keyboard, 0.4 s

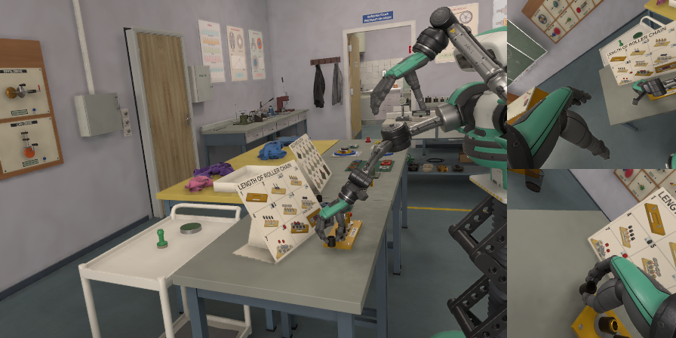R 215 531 1218, -1 100 0, -100 -1 2, 20, tips 16 29 124, 24 65 125, 6 65 125, -9 40 58, -21 40 53. L 369 97 1015, 0 100 0, 99 0 -17, 96, tips 15 12 123, 21 -106 124, 4 -106 125, -13 -107 122, -28 -104 102. Base. Camera 584, -2 22 98, 100 9 0

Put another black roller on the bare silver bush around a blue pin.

R> d23 r61 w43 e3 x15 ring -1 1 -1
